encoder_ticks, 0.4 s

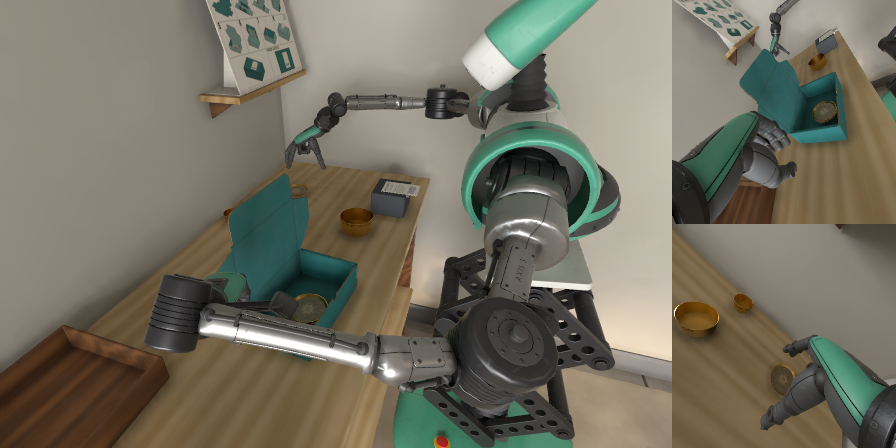R joints 86 53 -77 86 67 -59 28, 643 -254 137, 0 2 -100, 99 15 0, 96, tips 15 -12 123, 24 104 125, 6 106 126, -10 40 66, -22 39 60. L joints 16 76 9 78 121 -91 -74, 441 473 188, 8 -19 -98, -38 90 -21, 26, tips 15 -26 124, 21 -68 126, 4 -67 125, -12 -68 121, -27 -69 109. Torso joints 218. Base. Camera 156 818 628, 29 -80 -52, -94 -33 -1
3029,2654,1177,3031,2812,1382,2365,96,15,-12,123,24,104,125,6,106,126,-10,40,66,-22,39,60,2233,2912,2148,2939,3422,1010,1200,26,15,-26,124,21,-68,126,4,-67,125,-12,-68,121,-27,-69,109,218,0,0,2048

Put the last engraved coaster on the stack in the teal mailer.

3031,2538,1183,2775,2753,1396,2406,96,15,-12,123,24,106,125,6,106,126,-10,40,65,-21,39,59,2232,2912,2150,2940,3422,1010,1201,26,15,-26,124,21,-67,125,4,-67,125,-12,-68,121,-27,-69,109,218,0,0,2048
